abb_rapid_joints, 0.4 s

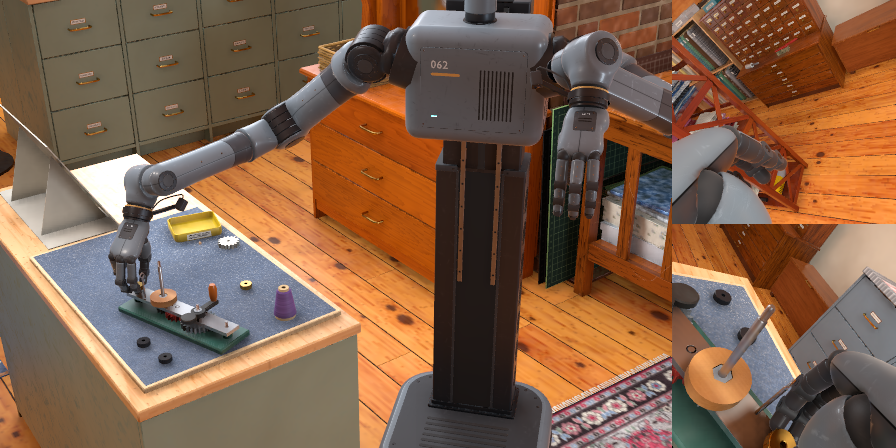R joints -13 46 25 79 65 -56 -31, 413 -667 70, -1 0 -100, 100 -7 -1, 19, tips 18 29 123, 25 64 124, 6 65 124, -13 41 58. L joints 44 64 -19 128 59 -98 53, 564 219 442, 0 1 -100, -100 1 0, 96, tips 17 13 122, 29 -106 123, 6 -107 125, -18 -107 121. Torso joints 719. Base. Camera 1977 253 1094, -85 -26 -45, -27 96 -3
T_ROB_R: MoveAbsJ [-12.7,46.3,25.2,78.9,65.1,-55.8,-30.6], vmax, fine, tool0;
T_ROB_R: g_MoveTo 18.9;
T_ROB_R: Set_thumb [17.6,29.1,123.1];
T_ROB_R: Set_index [25.1,64.4,123.9];
T_ROB_R: Set_middle [5.6,64.5,124.3];
T_ROB_R: Set_ring [-13.4,41.2,57.6];
T_ROB_L: MoveAbsJ [43.9,64.4,-18.6,127.7,59.2,-98.1,52.8], vmax, fine, tool0;
T_ROB_L: g_MoveTo 96.0;
T_ROB_L: Set_thumb [16.9,12.7,122.0];
T_ROB_L: Set_index [29.1,-106.0,123.5];
T_ROB_L: Set_middle [5.6,-106.9,124.6];
T_ROB_L: Set_ring [-18.0,-107.0,121.0];
Set_torso [719.3];
Set_base [0.0,0.0,0.0];

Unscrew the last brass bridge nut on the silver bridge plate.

T_ROB_R: MoveAbsJ [-11.2,47.9,25.3,75.6,70.5,-57.8,-38.6], vmax, fine, tool0;
T_ROB_R: g_MoveTo 16.6;
T_ROB_R: Set_thumb [17.7,28.8,123.2];
T_ROB_R: Set_middle [5.6,64.4,124.3];
T_ROB_R: Set_ring [-13.5,41.4,57.9];
T_ROB_L: MoveAbsJ [44.2,64.3,-18.9,127.6,59.2,-98.3,52.9], vmax, fine, tool0;
